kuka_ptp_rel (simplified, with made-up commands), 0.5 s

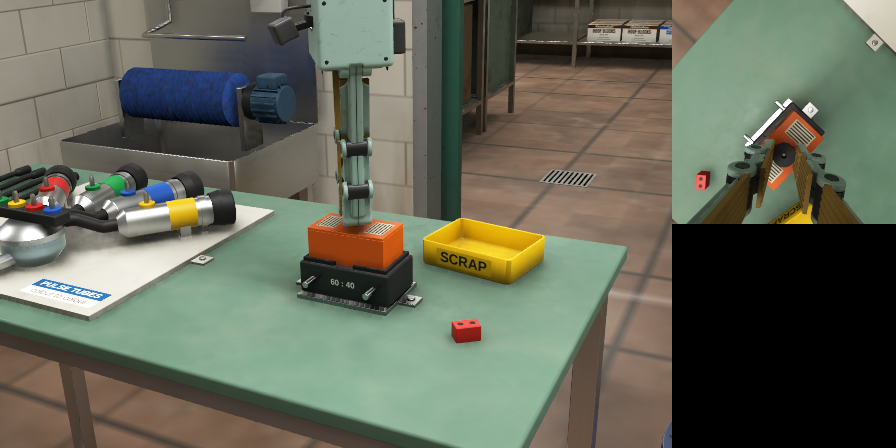R joints 38 49 81 0 49 -163, 746 -557 120, 0 0 -100, -82 -57 0, 26. Torso joints 163. Camera 1541 -139 424, -82 -46 -35, -47 88 -4

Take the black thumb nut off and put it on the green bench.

PTP_REL {A1 0.00, A2 0.02, A3 0.05, A4 0.13, A5 -0.05, A6 5.87}
GRIP(36.7)
